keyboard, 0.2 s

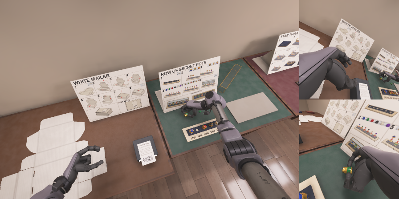R 244 849 369, -28 91 -31, -74 0 68, 8, tips 15 29 108, 22 60 110, 5 45 64, -12 42 57, -28 39 52. L -224 640 83, 83 43 35, 47 -23 -85, 48, tips 15 -16 124, 23 -78 126, 5 -78 125, -11 -40 66, -27 -37 59. Base. Head -17 60. Camera 877, 0 87 50, 100 0 0

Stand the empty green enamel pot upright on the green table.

R> a1 r14 i2 q1 x8
